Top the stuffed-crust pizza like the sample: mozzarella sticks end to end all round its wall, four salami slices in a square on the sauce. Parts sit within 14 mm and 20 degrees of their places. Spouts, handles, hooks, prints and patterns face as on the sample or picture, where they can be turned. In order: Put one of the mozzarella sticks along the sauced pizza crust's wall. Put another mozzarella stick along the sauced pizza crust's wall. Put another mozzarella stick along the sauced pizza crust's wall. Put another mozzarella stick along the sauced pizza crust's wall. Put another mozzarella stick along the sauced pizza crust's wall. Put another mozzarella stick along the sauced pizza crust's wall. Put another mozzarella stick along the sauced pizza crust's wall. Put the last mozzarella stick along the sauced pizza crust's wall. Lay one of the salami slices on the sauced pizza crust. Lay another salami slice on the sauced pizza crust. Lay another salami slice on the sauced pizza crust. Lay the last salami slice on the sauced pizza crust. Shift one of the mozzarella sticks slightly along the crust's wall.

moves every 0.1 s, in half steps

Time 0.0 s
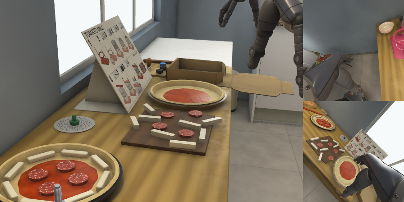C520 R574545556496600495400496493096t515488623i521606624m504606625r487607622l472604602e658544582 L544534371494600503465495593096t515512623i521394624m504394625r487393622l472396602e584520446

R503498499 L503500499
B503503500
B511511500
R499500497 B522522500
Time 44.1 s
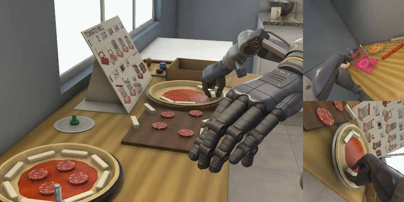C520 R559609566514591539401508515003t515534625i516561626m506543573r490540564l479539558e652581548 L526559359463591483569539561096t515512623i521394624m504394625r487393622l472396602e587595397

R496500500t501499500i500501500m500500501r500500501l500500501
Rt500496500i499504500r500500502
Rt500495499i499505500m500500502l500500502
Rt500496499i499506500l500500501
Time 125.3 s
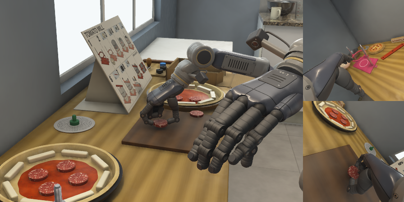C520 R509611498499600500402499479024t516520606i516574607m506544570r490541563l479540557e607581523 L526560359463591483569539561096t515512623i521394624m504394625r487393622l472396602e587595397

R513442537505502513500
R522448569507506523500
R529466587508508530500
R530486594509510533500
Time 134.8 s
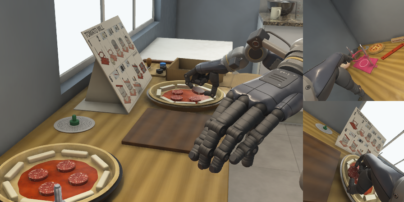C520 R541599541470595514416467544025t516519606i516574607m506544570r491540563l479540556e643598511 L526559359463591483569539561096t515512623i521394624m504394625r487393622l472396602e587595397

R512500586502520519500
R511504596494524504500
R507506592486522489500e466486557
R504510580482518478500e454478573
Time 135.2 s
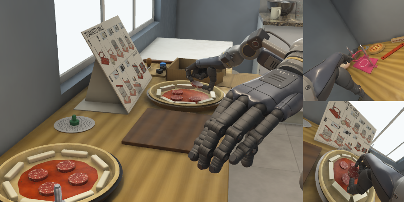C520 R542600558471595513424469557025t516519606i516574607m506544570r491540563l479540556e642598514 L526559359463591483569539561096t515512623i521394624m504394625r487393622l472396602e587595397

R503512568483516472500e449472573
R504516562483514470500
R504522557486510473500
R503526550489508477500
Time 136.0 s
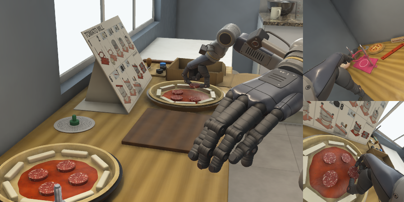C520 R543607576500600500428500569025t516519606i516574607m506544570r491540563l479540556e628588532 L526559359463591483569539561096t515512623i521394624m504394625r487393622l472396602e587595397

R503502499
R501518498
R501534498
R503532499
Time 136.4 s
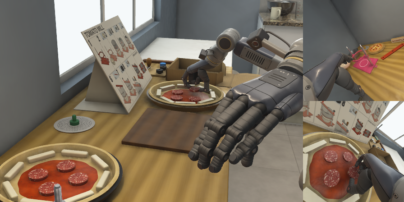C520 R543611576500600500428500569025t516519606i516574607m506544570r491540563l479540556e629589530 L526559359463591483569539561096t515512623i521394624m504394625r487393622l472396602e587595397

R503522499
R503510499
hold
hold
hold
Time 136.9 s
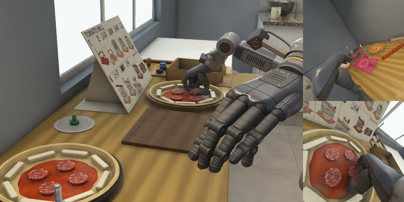C520 R544614576500600500428500569025t516519606i516574607m506544570r491540563l479540556e630590529 L526559359463591483569539561096t515512623i521394624m504394625r487393622l472396602e587595397

R500496500
Rt500498501i500502501m500500501r499500501l500500501
R503496499t500496502i499504502m500500503r500500502l500500502
Rt500495502i499505502m500500504r500500502
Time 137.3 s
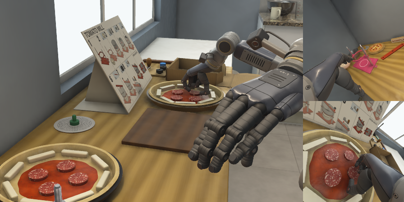C520 R543613576500600500428500569029t516517607i516577609m506544572r490540564l479540558e630590530 L526559359463591483569539561096t515512623i521394624m504394625r487393622l472396602e587595397

Rr500500502l500500502
Rm500500501l500499501
R501494498
R501476498
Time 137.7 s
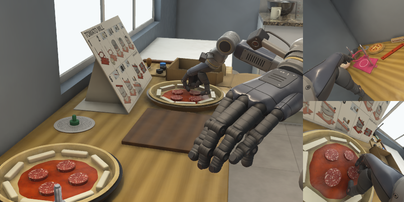C520 R544613576500600500428500569032t516514608i515579609m506544574r490540566l479539559e630590530 L526559359463591483569539561096t515512623i521394624m504394625r487393622l472396602e587595397

R503456499503498504500
R503452499507490512500
R504458497510484520500
R503464493513480524500
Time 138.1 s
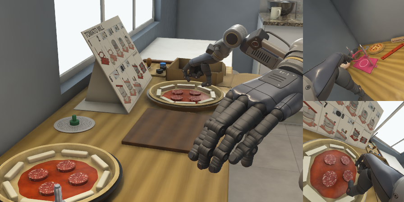C520 R543603576489599505423488563032t516514608i515579609m506544574r490540566l479539559e632591529 L526559359463591483569539561096t515512623i521394624m504394625r487393622l472396602e587595397

R503466493515478525500
R500468491516478521500
R494468488515476519500
R488470483515474514500
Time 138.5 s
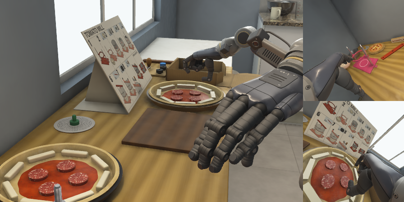C520 R542596574472595513416469546032t516514608i515579609m506544574r490540566l479539559e637594525 L526559359463591483569539561096t515512623i521394624m504394625r487393622l472396602e587595397

R483474476514472511500
R478480472513474506500
R476486471510478503500
R483492481506488501500
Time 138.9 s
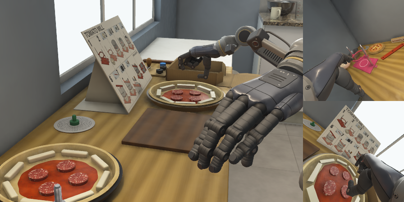C520 R536592568466593516411463527032t516514608i515579609m506544574r490540566l479539559e638594526 L526559359463591483569539561096t515512623i521394624m504394625r487393622l472396602e587595397

R495496493502496501500
hold
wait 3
Rt500500501i500501501
Rt501496508i499506509
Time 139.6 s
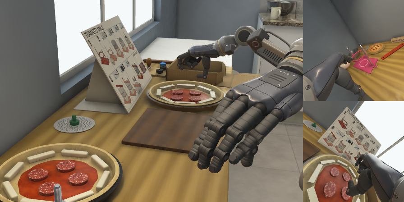C520 R536592568466593516411462526032t516514608i515579609m506544574r490540566l479539559e637594526 L526559359463591483569539561096t515512623i521394624m504394625r487393622l472396602e587595397

Rt502487514i499516515
Rt499479513i500520512
Rt498480507i501515505
Rt499487501i501508500
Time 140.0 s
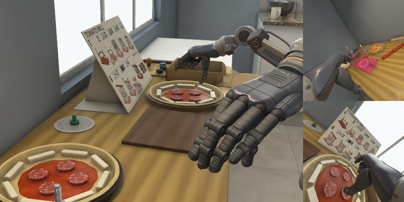C520 R536592568466593516411462527059t516498623i514599624m506544574r490540566l479539559e637594526 L526559359463591483569539561096t515512623i521394624m504394625r487393622l472396602e587595397

Rt499495500i500504500
Rt500497499
Ri500501500
Rt500499500
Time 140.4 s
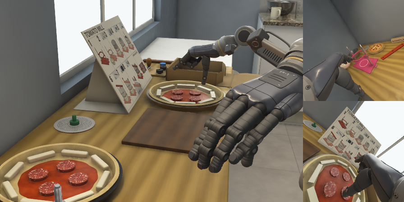C520 R536592568466593516411462526071t515488623i515604624m506544574r490540566l479539559e637594526 L526559359463591483569539561096t515512623i521394624m504394625r487393622l472396602e587595397

R496500494503494499500t500512501i500493501
R483502481508484497500t500517502i500488502e498494514
R475504470513476495500t500515501i500488501
R475504470516472494500t500512500i500488500
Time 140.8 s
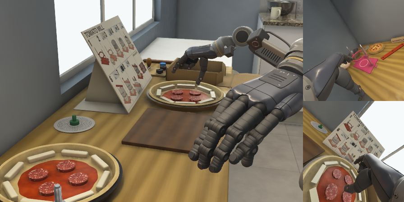C520 R533592565466592518408463515051t515503625i515593626m506544574r490540566l479539559e637593528 L526559359463591483569539561096t515512623i521394624m504394625r487393622l472396602e587595397

R476504471518470495500t500512500i500490500
R479502474518470495500t500513500i500489500
R480504477517470493500t500511500i500489500
R482506478517470493500t500509500i500489500
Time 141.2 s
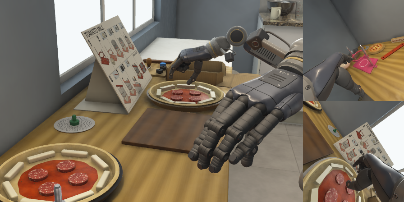C520 R528593560466591522406467492033t515515625i515582626m506544574r490540566l479539559e634590532 L526559359463591483569539561096t515512623i521394624m504394625r487393622l472396602e587595397

R482506478517470493500t500509500i500488500
R482508478517472493500t500509500
R481510475518472491500t500503500i500493500
R481514475518470491500t500503500
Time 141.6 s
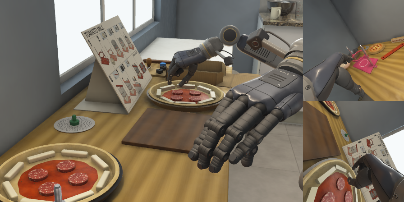C520 R523596555466590527409477465015t515526625i515568626m506543574r490540566l479539559e631587536 L526559359463591483569539561096t515512623i521394624m504394625r487393622l472396602e587595397

R480518477515472492500t500504499i500494499
R480522477513474491500t500502500i500499500
R484520479511480492500
R494510490i500501500
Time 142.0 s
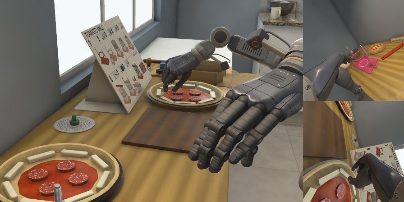C520 R518600550467589530417487446011t515528624i515565626m506543574r490540566l479539559e626583539 L526559359463591483569539561096t515512623i521394624m504394625r487393622l472396602e587595397

R502502496502498501500
hold
hold
hold
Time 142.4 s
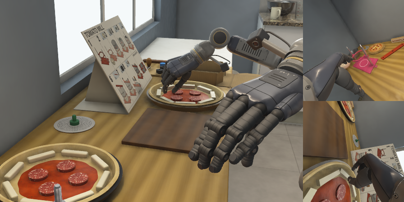C520 R518601550466589531417488445012t515528625i515565625m506544574r490540566l479539559e627584539 L526559359463591483569539561096t515512623i521394624m504394625r487393622l472396602e587595397

R496520505
R492540507
R496540505
R501526503500498500500
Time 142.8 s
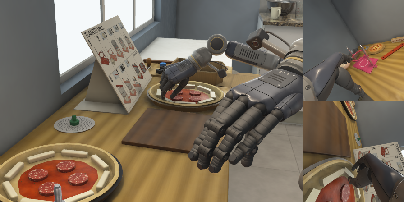C520 R517607551467589530417488445012t515528625i515565625m506544574r490540566l479539559e627584538 L526559359463591483569539561096t515512623i521394624m504394625r487393622l472396602e587595397

R503512499
R503504499500500500500
hold
hold
Rt500505500i500497500
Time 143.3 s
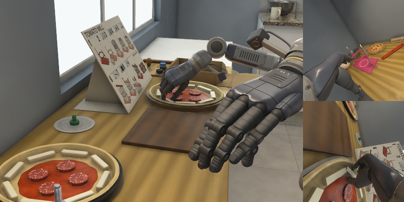C520 R517609551466589530418488445011t515528625i515565625m506544574r490540566l479539559e627585537 L526559359463591483569539561096t515512623i521394624m504394625r487393622l472396602e587595397

Rt500506500i500496500
Rt500506500i501496500
Rt500504500i501495500
Rt500503499i500498499m500500499
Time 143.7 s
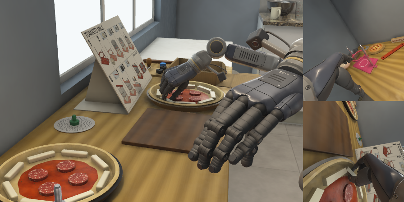C520 R517609551467589530418488445004t515533625i516561625m506544574r490540566l479539559e627585537 L526560359463591483569539561096t515512623i521394624m504394625r487393622l472396602e587595397

Rt500504499i500497499m500500498r500500499l500500499
hold
Rm500500498r500500498
R500500500l501500499
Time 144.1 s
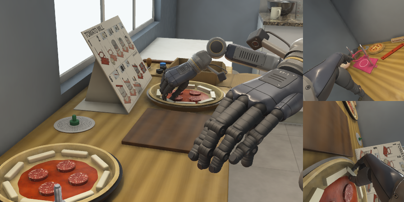C520 R517609551467589530418488445003t515534625i516561625m506544572r490540564l478539558e627585537 L526559359463591483569539561096t515512623i521394624m504394625r487393622l472396602e587595397

hold
hold
R502498501
R499494502
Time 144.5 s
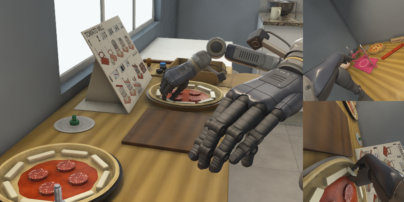C520 R517609551467589530418488445003t515534625i516561625m506544572r490540564l479539558e627585537 L526559359463591483569539561096t515512623i521394624m504394625r487393622l472396602e587595397

R495494506500498500500
R492496507500496500500
R495500506500496500500
R497504505
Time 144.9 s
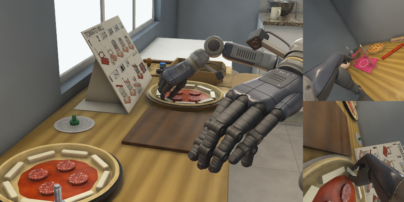C520 R515609552467590529419488443003t515534625i516561625m506544572r490540564l479539558e625583539 L526559359463591483569539561096t515512623i521394624m504394625r487393622l472396602e587595397

R499502502
hold
hold
hold
R502498501t500501499i500499500
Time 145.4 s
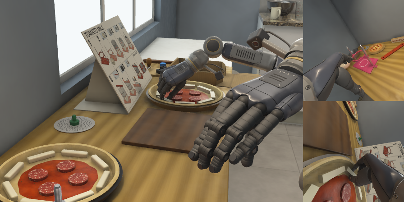C520 R515609553466589529419488443003t515534625i516561625m506544572r490540564l479539558e625583539 L526559359463591483569539561096t515512623i521394624m504394625r487393622l472396602e587595397

Rt500497500i500502500m500500502r500500502l500500501
R502494501t500494500i499504500l500500502
R502484501i499505500r500500502e500492509
R503470499m500500501e498490513
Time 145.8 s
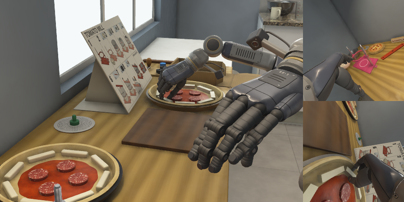C520 R515608553466590529419488443010t515529625i515564625m506544574r490540565l479539559e625582540 L526559359463591483569539561096t515512623i521394624m504394625r487393622l472396602e587595397

R503456499i500502500e494488513
R503450499e491486514
R502466501
R503488499
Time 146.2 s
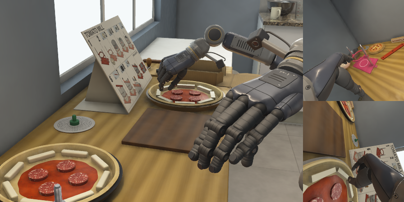C520 R515599553466589529419488443012t515528625i515565625m506544574r490540566l479539560e624580542 L526559359463591483569539561096t515512623i521394624m504394625r487393622l472396602e587595397

hold
hold
R503474499499502502500t500496500i500504500
R508450497496504503500t500488500i500512500
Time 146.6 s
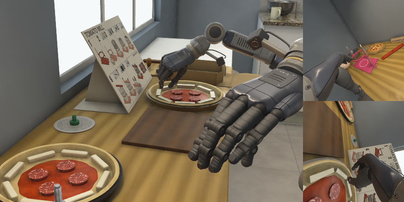C520 R515597553466589529419488443013t515528625i515566625m506544574r490540566l479539560e623580542 L526559359463591483569539561096t515512623i521394624m504394625r487393622l472396602e587595397

R529436490493508505500t500486500i500514500
R554436480490512506500
R577448470488514506500
R591464464488516507500
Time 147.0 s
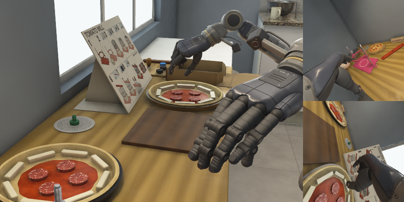C520 R528584548464590526414479453033t515514625i515580625m506544574r490540566l479539560e629583541 L526559359463591483569539561096t515512623i521394624m504394625r487393622l472396602e587595397

R596476462486518506500
R596482462484518506500
R596484462484518506500
R596484462485518504500
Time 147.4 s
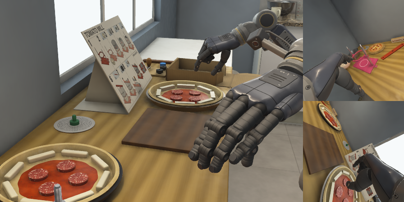C520 R549579539462590521410470468033t515514625i515580625m506544574r490540566l479539560e642593528 L526559359463591483569539561096t515512623i521394624m504394625r487393622l472396602e587595397

R596484462485518504500
R597486460486518502500
R596486462488516503500
R591486464490514502500
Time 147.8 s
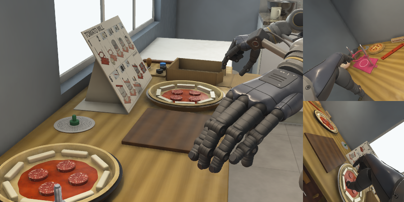C520 R569576531461591517408464483033t515514625i515580625m506544574r490540566l479539560e650599509 L526559359463591483569539561096t515512623i521394624m504394625r487393622l472396602e587595397

R575488469493508501500
R554492480494504499500
R529496490496502498500
R511500496
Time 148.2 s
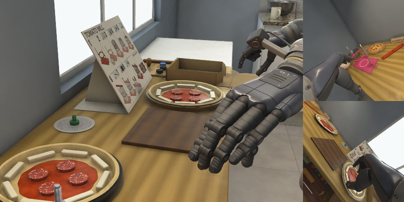C520 R579574527462591515408464487033t515514625i515580625m506544574r490540566l479539560e653600497 L526559359463591483569539561096t515512623i521394624m504394625r487393622l472396602e587595397

hold
hold
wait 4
R504500502
hold
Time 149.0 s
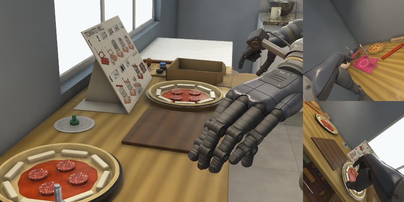C520 R579575527462591515408464487033t515514625i515580625m506544574r490540566l479539560e653600497 L526559359463591483569539561096t515512623i521394624m504394625r487393622l472396602e587595397

hold
hold
hold
hold
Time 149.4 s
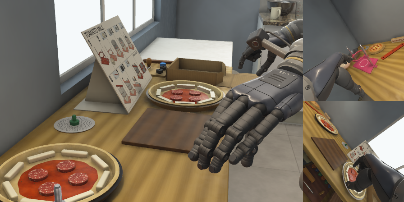C520 R579575527462591515408464487033t515514625i515580625m506544574r490540566l479539560e653600497 L526559359463591483569539561096t515512623i521394624m504394625r487393622l472396602e587595397

hold
hold
hold
hold
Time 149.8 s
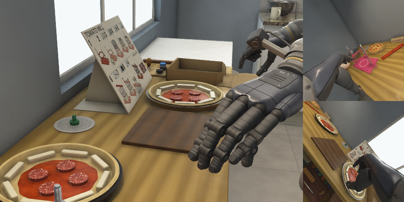C520 R579575527462591515408464487033t515514625i515580625m506544574r490540566l479539560e653600497 L526559359463591483569539561096t515512623i521394624m504394625r487393622l472396602e587595397

done
